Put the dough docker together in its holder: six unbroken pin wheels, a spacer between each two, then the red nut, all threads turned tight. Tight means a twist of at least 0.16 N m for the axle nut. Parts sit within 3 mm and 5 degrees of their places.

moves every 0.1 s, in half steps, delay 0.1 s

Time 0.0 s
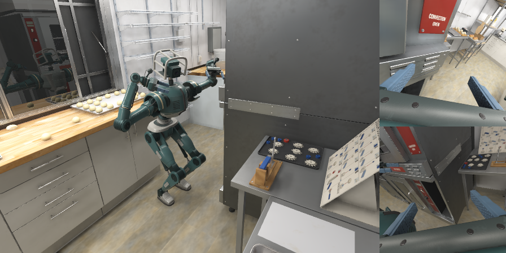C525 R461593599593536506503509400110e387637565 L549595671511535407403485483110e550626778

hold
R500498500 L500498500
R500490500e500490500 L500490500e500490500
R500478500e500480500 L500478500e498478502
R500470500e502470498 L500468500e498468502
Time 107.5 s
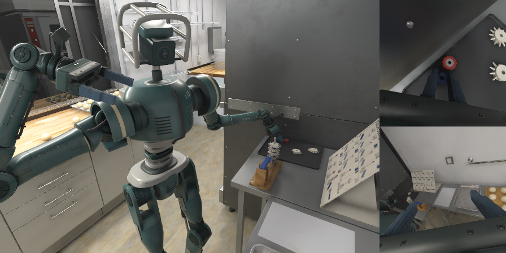C525 R457536375593536493489509401110e379580351 L634671549558582500500500400020e528630539

L495454493500502500500
L486438475500510500500
L476434455500520500500
L467436437500528500500
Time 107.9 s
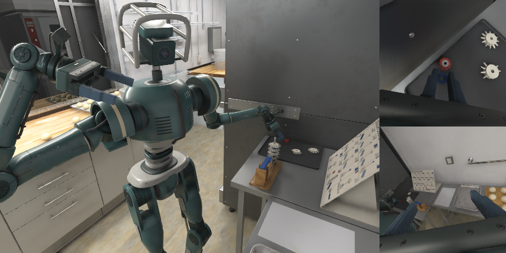C525 R458536375593536493489509401110e379580351 L633663546558582498497500400020e527628541

L461440427500532500500
L460444423500532500500e482494509
L458446423498532500500e487494506
L458446423498534502500e492490509
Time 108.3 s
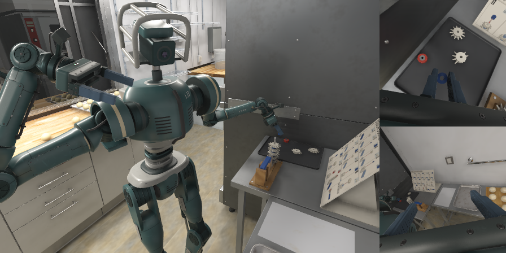C525 R457536375593536493489509401110e379580351 L625650532556582487476501403020e522626544

L458446423500534502500
L458444421500534500500
L458444423500532500500
L456446422500532500500
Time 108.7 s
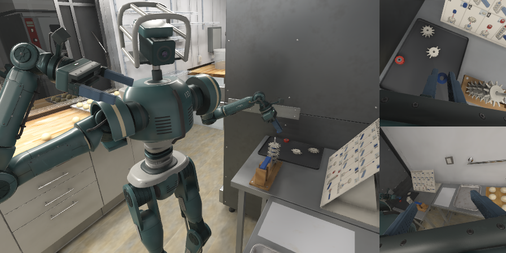C525 R457536375593536493489509401110e379580351 L616638515551582473454500411020e521623546

L456452420500534500500
L454466418500534502500
L456480420498532502500
L465492436498524500500
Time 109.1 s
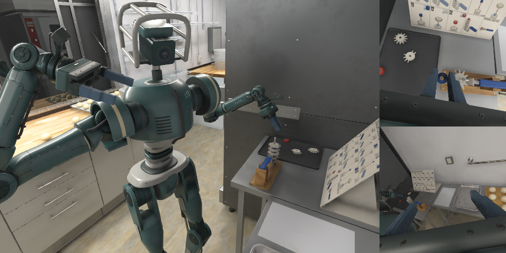C525 R457536375593536493489509401110e379580351 L605628496542582461432500427020e525621548

L474500456500516500500
L486506475500510500500
L494510489
L499512496
